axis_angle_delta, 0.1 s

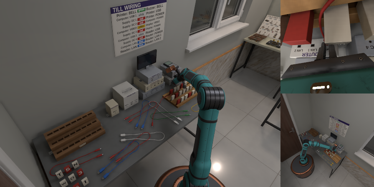R 843 -264 839, 64 9 -76, -29 95 -14, 11. Camera -260 519 1807, 71 -29 -64, -38 -93 0

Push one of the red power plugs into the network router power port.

position: 0.4 0.0 0.1; rotation: -0.86 -0.51 0.01 2.4; gripper: 0.0
